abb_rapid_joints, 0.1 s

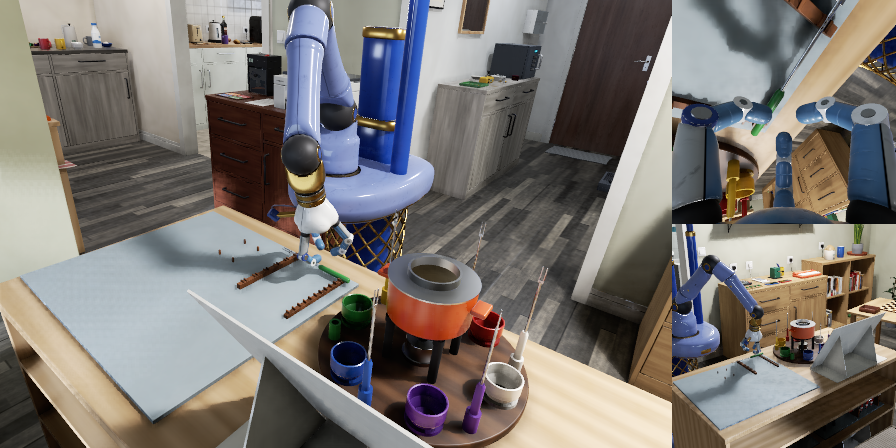R joints -19 38 13 106 3 50 -150, 387 233 57, -29 4 -96, -96 2 29, 28, tips 0 -22 132, 19 11 132, -19 11 132. Torso joints 462. Base. Camera 1036 734 531, -73 -53 -44, -61 79 6
MoveAbsJ [-18.6,38.4,13.4,105.9,2.9,49.6,-150.3], vmax, fine, tool0;
g_MoveTo 27.9;
Set_thumb [0.0,-21.8,132.5];
Set_index [19.3,10.8,132.4];
Set_middle [-19.1,10.9,132.4];
Set_torso [462.5];
Set_base [0.0,0.0,0.0];

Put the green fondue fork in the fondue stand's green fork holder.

MoveAbsJ [-18.7,39.0,13.4,106.5,2.7,48.2,-150.2], vmax, fine, tool0;
g_MoveTo 28.0;
Set_thumb [0.0,-21.4,132.4];
Set_index [18.6,11.1,132.3];
Set_middle [-18.6,11.4,132.3];
